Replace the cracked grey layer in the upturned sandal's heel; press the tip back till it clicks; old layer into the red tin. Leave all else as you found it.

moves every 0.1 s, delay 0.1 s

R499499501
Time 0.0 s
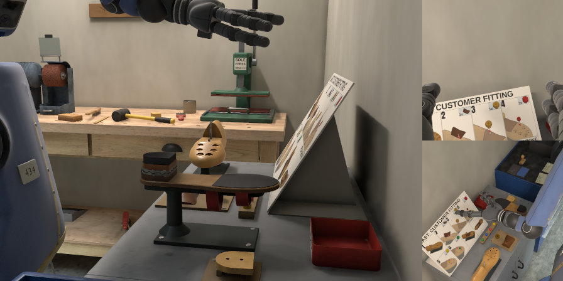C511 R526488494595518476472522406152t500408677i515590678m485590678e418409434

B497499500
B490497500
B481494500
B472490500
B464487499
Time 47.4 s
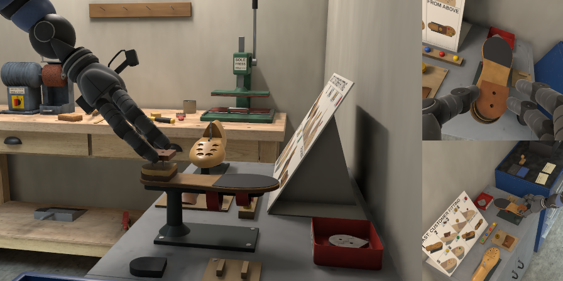C511 R474542438570569483496480402046t500469677i515544678m485532679e378439361

R499506501
R498506501
R498503501
hold
R499499501
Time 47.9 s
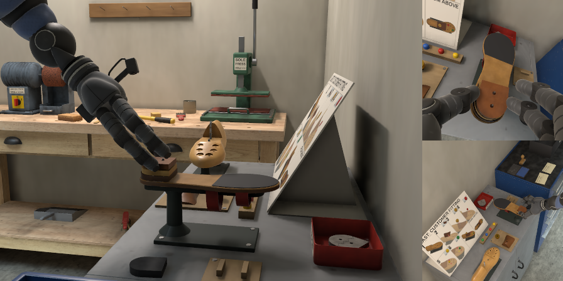C511 R474545438570569483496480402046t500469677i515544678m485532679e379440362

hold
Rt500501500m500497499
Rm500499500
Rt500499500i500501500m500501500
Rt500498500i500503500m500501500
Rt500497500i500504500m500502500
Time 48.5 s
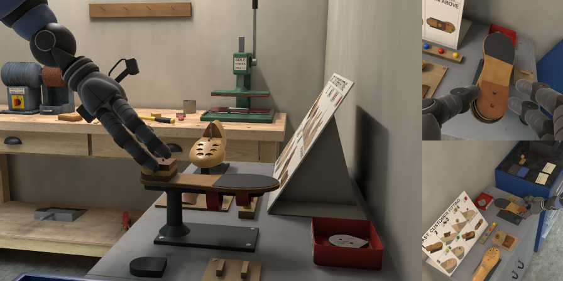C511 R474545438570569483496480402049t500467677i515544678m485534679e379440362

Rt500496500i500505500m500503500
R498498501t500488499i500508500m500510499
R496493501t500490499i500504500
R493487501i500501500m500506499
R492480496500499498500i500496500
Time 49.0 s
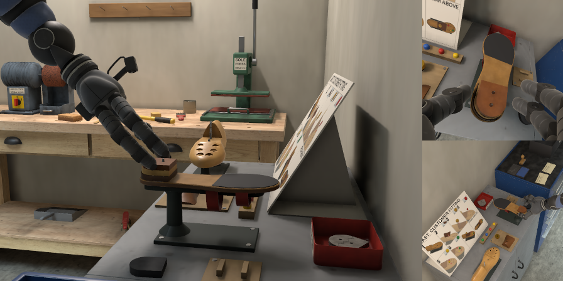C511 R473543438570569483496480402069t500456677i515552678m485543678e379440362

R492477487500499497500i500494500e483493482
R494479472500498495500i500493500
R498485461499498493500
R501499455499498493500
R502511457500498493500e492518453
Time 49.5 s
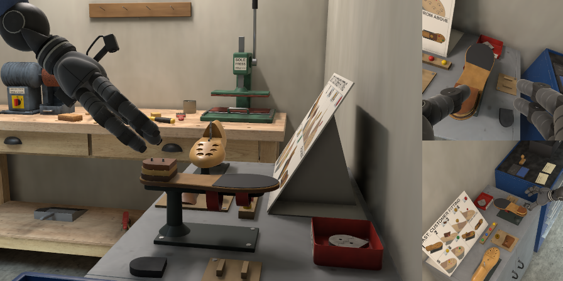C511 R471534424577562485497479402067t500455676i515545678m485544678e369438348

R501524463500498493500e499521460
R500533472500498493500e508525469
R500542479499498493500e516527478
R499545486499497493500m500499500e521528486
R499544492500497493500e524528493
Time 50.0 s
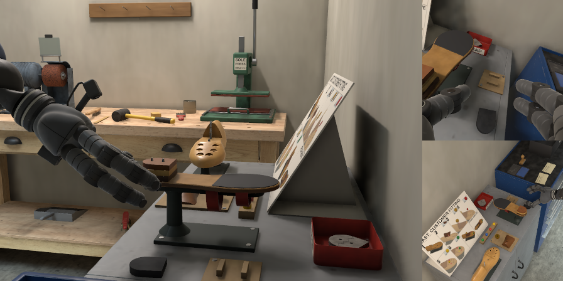C511 R472552406585552488499479402067t500455676i515544678m485544678e371449329

R498542495500498493500e527528497
R498532498500499495500e526531493
R498519500500499497500e520532488
R498508501500499498500e511522489
Re504510494
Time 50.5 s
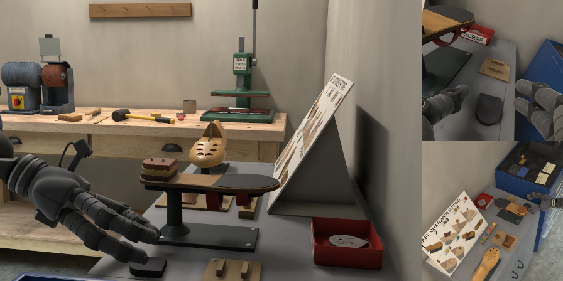C511 R472569404589544491500479402066t500455676i515544678m485543678e383463327

hold
hold
R500503500
R500507500
R499509500
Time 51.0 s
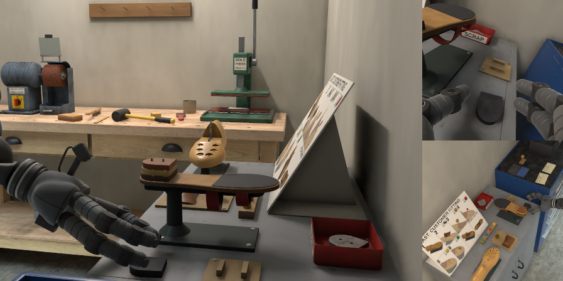C511 R472571404589544491500479402066t500455676i515544678m485544678e385465326

R499509500
R499509500
R499508501
hold
hold
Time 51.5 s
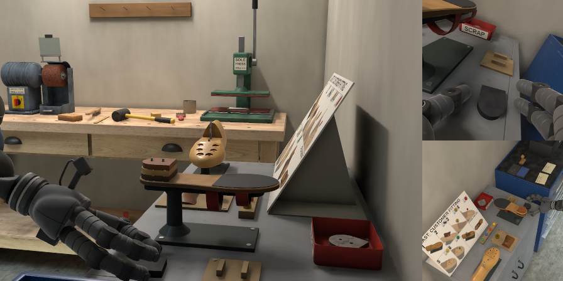C511 R472575404590543491500480402065t500456676i515544678m485543678e388469326

R499502500
Rt500498501
Rt500500501m500489500
Rt500516500m500487500
Rt500517501m500487500
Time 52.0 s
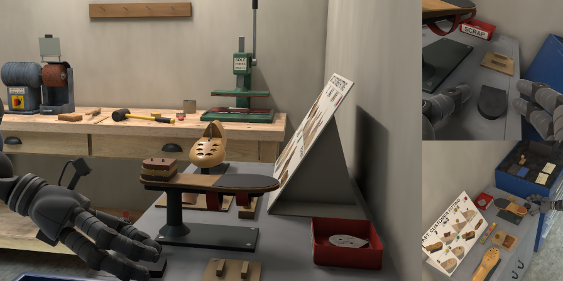C511 R472575404590543492500481402062t500456677i515544678m485538678e388469326

Rt500517500m500489500
Rt500517499
Rt500518497m500489499
Rt500519496m500484497
Rt500516494m500481495
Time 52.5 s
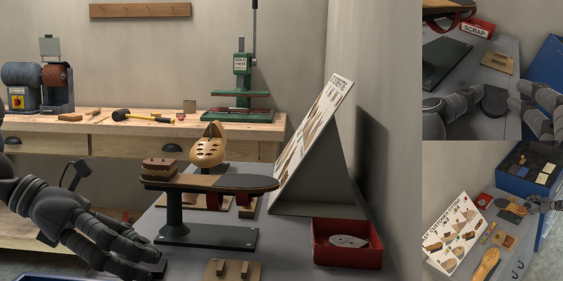C511 R472576404590544491500480402040t500476678i515544678m485534680e388469326

Rt500513493
Rt500508493
Rt500504494
Rt500503495
hold
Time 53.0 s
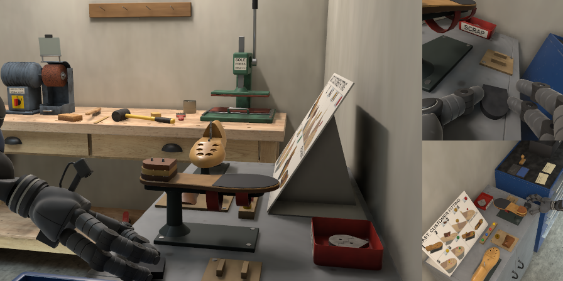C511 R472576404589544491500479402041t500475674i515544678m485533680e388469326

R499498502
R499493502
R498487502
R497477502
R495469503500501500500e484483501
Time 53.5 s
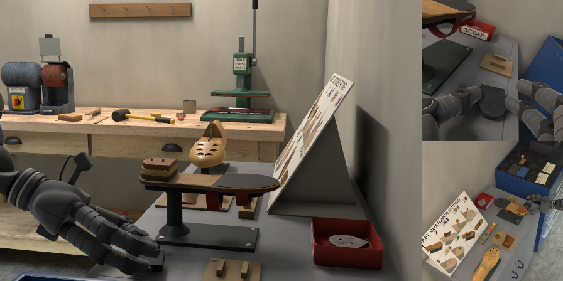C511 R472572404589544491500479402043t500472674i515544678m485530679e387468326

R488463511500502500500
R481460521500503500500
R476463528500503500500
R474468532500503500500e490463545
R474471535500503500500e489463551
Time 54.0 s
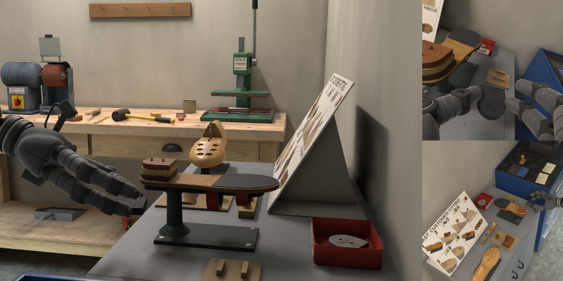C511 R463553413589544488497480402043t500472674i515544678m485530679e379452336

R473472538500503500500
R474476539500503500500
R477478541500503500500e488473553
R488480541e479471558
R500484538499502500500e473471557
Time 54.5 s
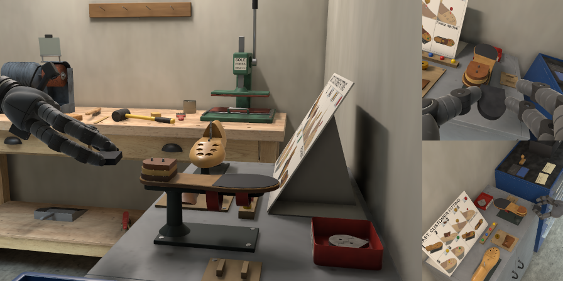C511 R451540435589544484492481402043t500472674i515544678m485530679e369429372

R509490524500502500500e479481540
R513496508e494495513
R509499499e502502498
R503499499500500500500e503503496
Re502502498
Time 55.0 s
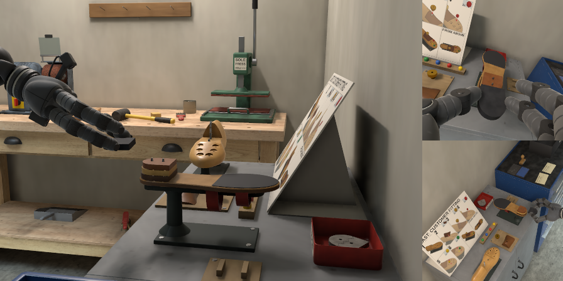C511 R456537441588544482490480402043t500472674i515544678m485530679e363424383

hold
hold
hold
R499500500
hold
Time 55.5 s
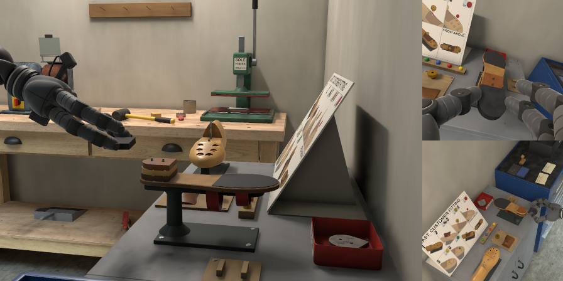C511 R455537441588544482490480403043t500472674i515544678m485530679e363424383

hold
hold
R506499500499501500500
R514500498499502501500
R522502497498503502500
R527502496497504501500
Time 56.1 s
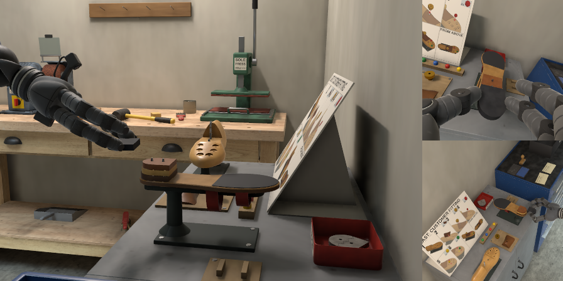C511 R458538441588544480488479403043t500472674i515544678m485530679e365426383

R529501497497504501500e515509509
R526501498497504501500
R517502498498503501500
R507504499
R502502500
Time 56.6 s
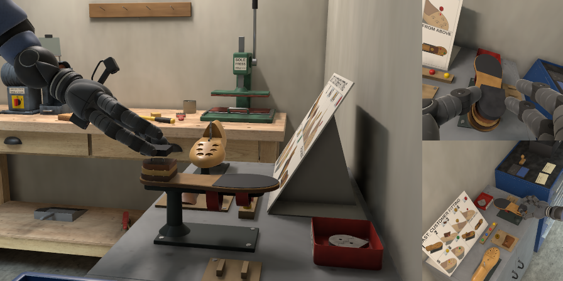C511 R473540438584546472482474405043t500472674i515544678m485530679e373430387

hold
hold
hold
hold
R499501501
R499502500
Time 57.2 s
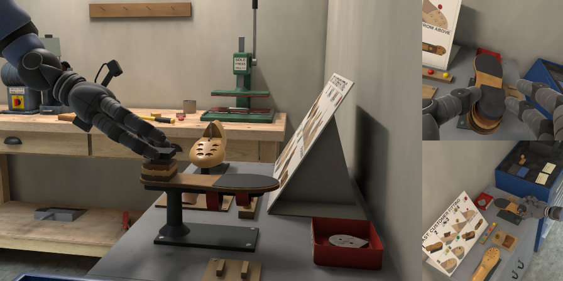C511 R473541438584546472482474405043t500472674i515544678m485530679e373431387

R499503501
R498503501
hold
hold
Rt500492500m500508500
Rt500487500m500513500
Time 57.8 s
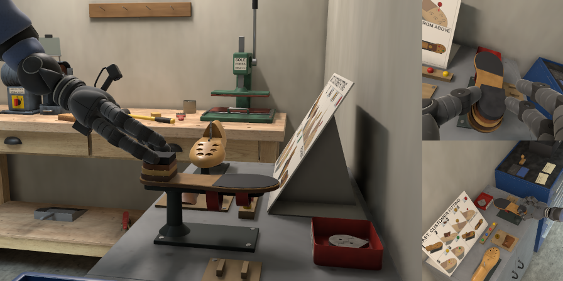C511 R473542438584546472482474405043t500472674i515544678m485530679e375431387

Rt500483500m500514500
R499499501t500493501m500507499
Rt500500502m500498499
Rt500504502m500495499
Rt500502502m500495500
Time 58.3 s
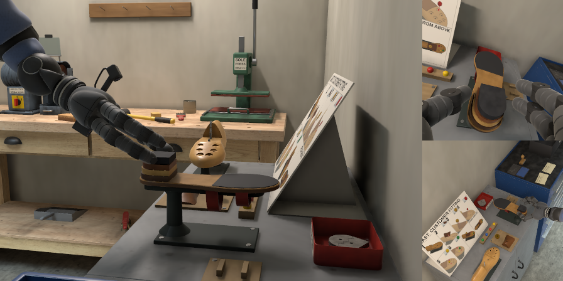C511 R473543438584546472482474405062t500458675i515544678m485541679e375431387

Rm500497500
hold
hold
R499491501
R499484500
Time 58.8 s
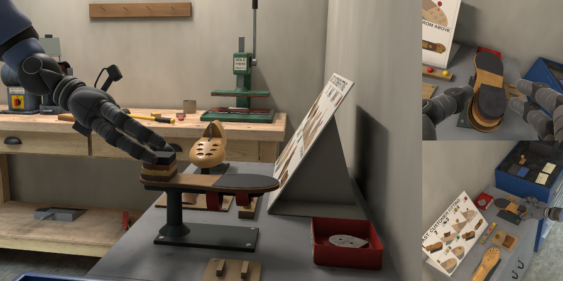C511 R473542438584546472482474405058t500460676i515544678m485537678e375431387

R495483492
R492487484
R491494480e492497481
R491501480
R494505489
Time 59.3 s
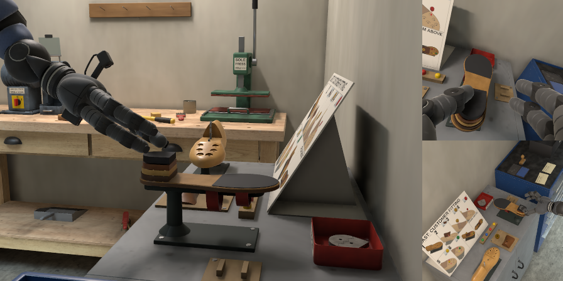C511 R470537429585545472482474405058t500460676i515544678m485537678e369428377

R497508497
R499508501
R499509501
R499511500t500497501
R499512499t500495502
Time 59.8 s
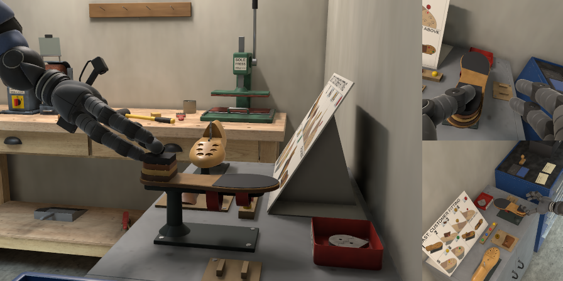C511 R470539429585544473482476405055t500463676i515544678m485537678e370429377

R499512499t500492503
Rt500490503
R499512499t500487503
Rt500485502
R500511499t500493500i500498500m500505500
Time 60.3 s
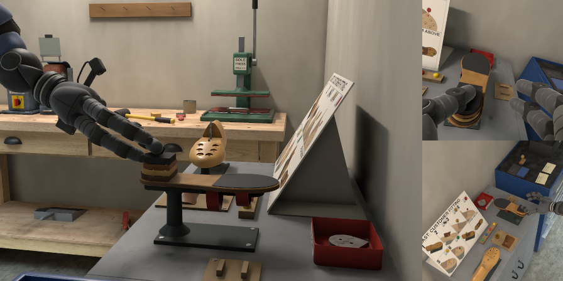C511 R470539429586544473481479404055t500463677i515544678m485537678e371430377

R500505499t500483500i500506500m500514500
R499498500t500481500i500507500
R496489501496500504500t500479500
R492479505497500505500t500480500e485491495
R483468507499500508500t500493500e475486486
